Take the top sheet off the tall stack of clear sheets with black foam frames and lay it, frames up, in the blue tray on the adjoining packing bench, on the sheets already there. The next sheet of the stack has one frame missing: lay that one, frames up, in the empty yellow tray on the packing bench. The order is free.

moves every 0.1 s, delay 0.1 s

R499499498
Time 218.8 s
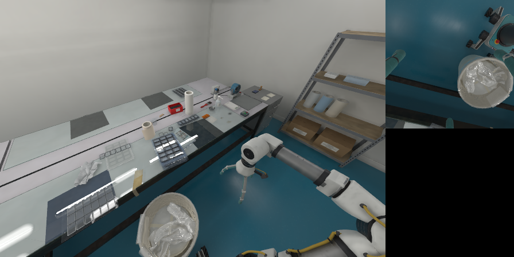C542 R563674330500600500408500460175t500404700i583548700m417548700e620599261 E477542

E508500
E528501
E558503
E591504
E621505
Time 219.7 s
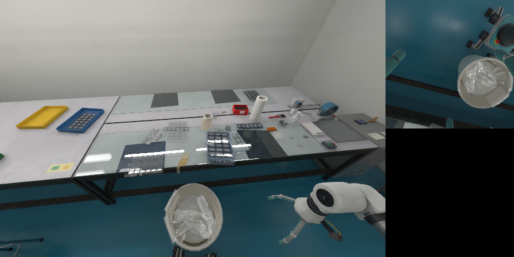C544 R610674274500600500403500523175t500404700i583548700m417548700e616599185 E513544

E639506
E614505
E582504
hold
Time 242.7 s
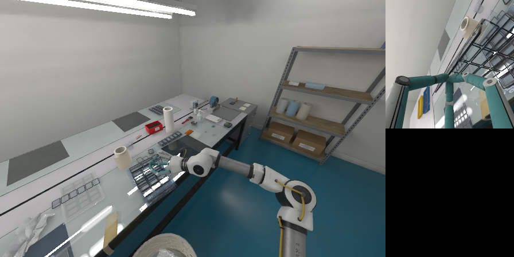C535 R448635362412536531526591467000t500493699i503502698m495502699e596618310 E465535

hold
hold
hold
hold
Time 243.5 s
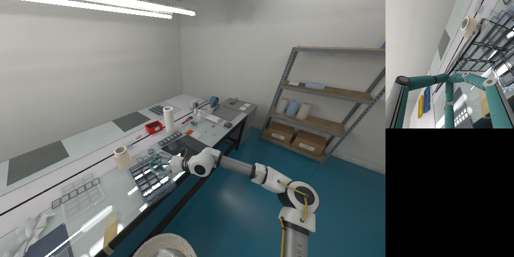C535 R449634361412536531526591467000t500493699i503502698m495502699e597617309 E465535

R500498498
R500498498
hold
hold
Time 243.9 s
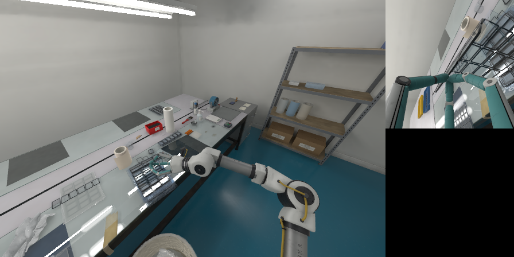C535 R449634361412536531526591467000t500493699i503502698m495502699e597617309 E465535

B499503502
B495508505
B491516510
B487524515
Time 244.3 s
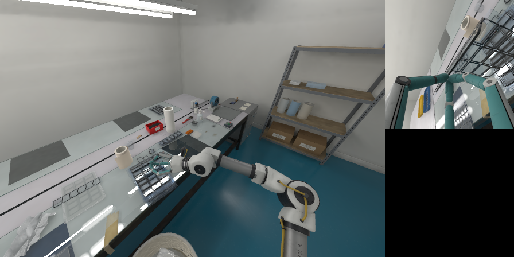C535 R448634361412536531526591466000t500493699i503502698m495502699e596617308 E465535

B483532519
B479538523
B475543527
B472548531
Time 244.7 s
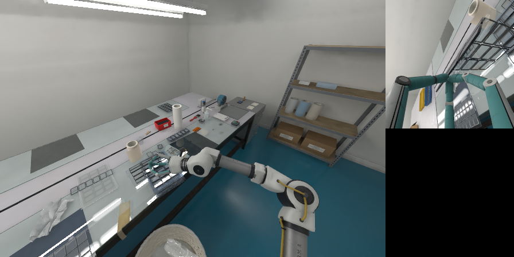C535 R447634360412536531526591467000t500493699i503502698m495502699e594616307 E465535

B469553534
B467557536
B465560538
B463562540
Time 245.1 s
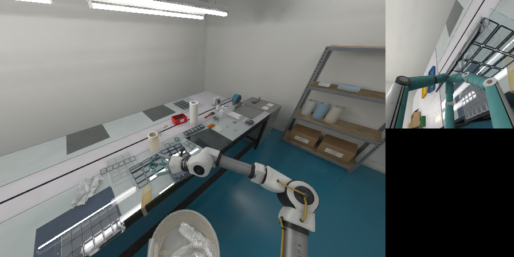C535 R448634360412536531526591467000t500493699i503502698m495502699e595616308 E465535

B462563541
B462564541
B462564541
B463563540
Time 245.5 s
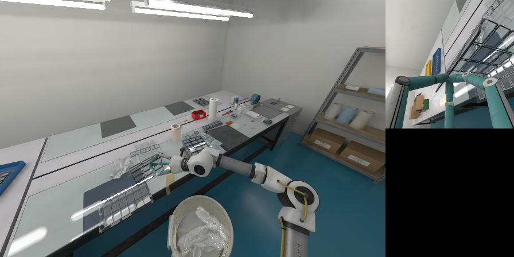C535 R448634361412536531526591467000t500493699i503502698m495502699e596617309 E465535

B464561539
B466558537
B468555535
B471550532
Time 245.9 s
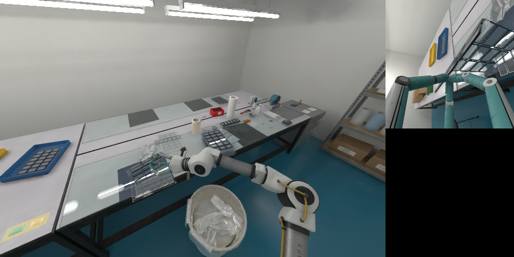C535 R449634361412537531526591467000t500493699i503502698m495502699e597617310 E465535

B474545529
B477539525
B481533521
B485527517
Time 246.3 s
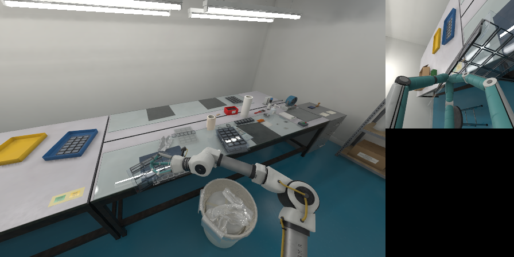C535 R450634362412536531526591467000t500493699i503502698m495502699e598618310 E465535

B489520513
B493512508
hold
B503499503
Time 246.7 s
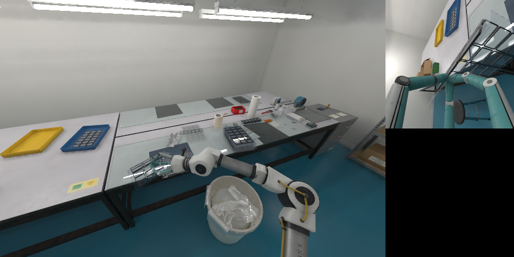C535 R450634362412536531526591467000t500493699i503502698m495502699e599618311 E465535

B508496506
B513495511
B518493516
B523491520
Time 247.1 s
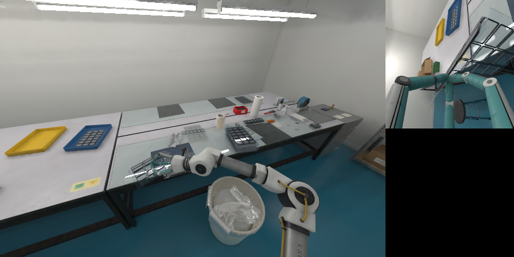C535 R450634362412536531526591466000t500493699i503502698m495502699e597618310 E465535

B528489525
B533487529
B538485533
B542483537
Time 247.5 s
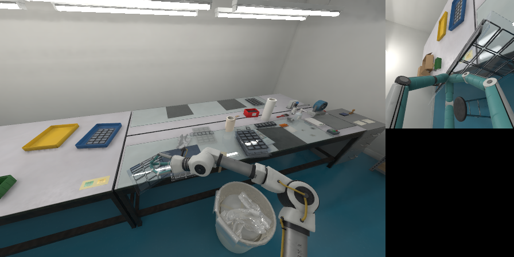C535 R449634362412536531526591467000t500493699i503502698m495502699e597618310 E465535

B546482541
B550481545
B554480548
B558478551
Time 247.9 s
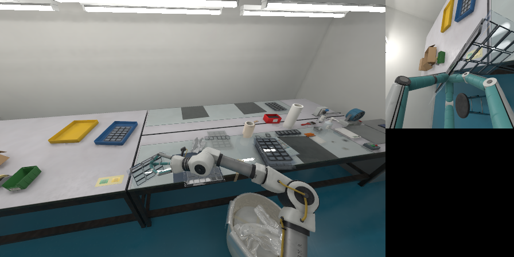C535 R449634362412536531526591467000t500493699i503502698m495502699e596617310 E465535

B561477553
B564476556
B566476558
B568475560
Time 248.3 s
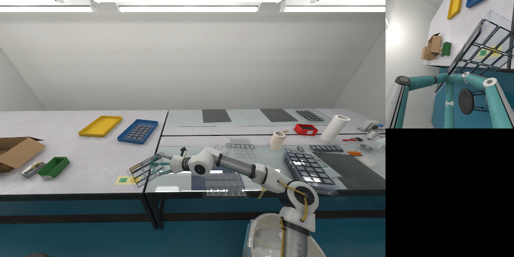C535 R449634361412536531526591467000t500493699i503502698m495502699e596617309 E465535

B570475562
B572474563
B573474564
B573473565
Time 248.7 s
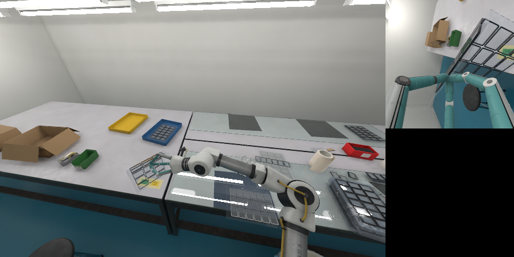C535 R448634361412536531526591467000t500493699i503502698m495502699e596617309 E465535

B573473565
B574473565
B573474564
B572474564
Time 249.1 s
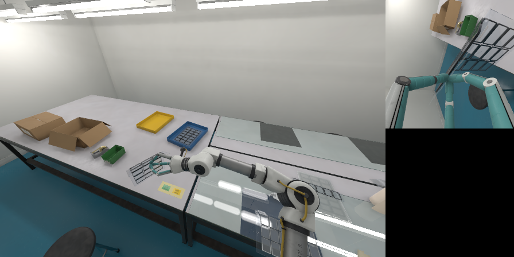C535 R448634361412536531526591467000t500493699i503502698m495502699e596617309 E465535

B571474563
B570475561
B567475559
B565476557
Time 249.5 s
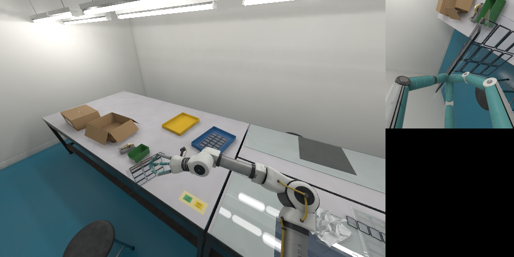C535 R448634361412536531526591467000t500493699i503502698m495502699e596617309 E465535

B562477555
B559478552
B556479550
B552480547
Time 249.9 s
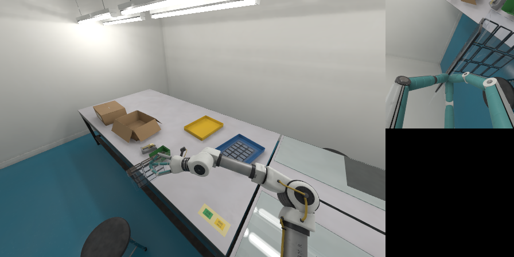C535 R448634361412537531526591467000t500493699i503502698m495502699e596617308 E465535

B548482543
B544483539
B540484535
B535486531
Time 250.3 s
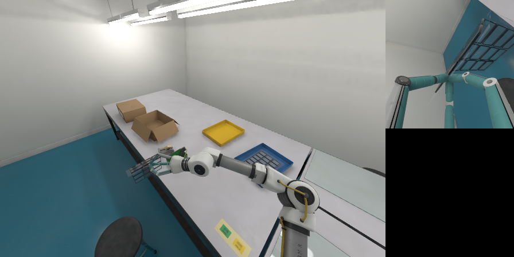C535 R448634361412536531526591467000t500493699i503502698m495502699e596617309 E465535

B530488527
B526490523
B521492519
B515494514
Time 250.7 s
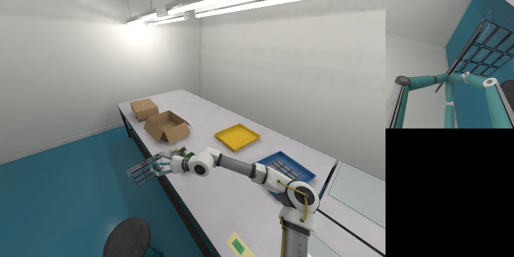C535 R449634361412536531526591467000t500493699i503502698m495502699e596617309 E465535

B510495509
hold
hold
hold
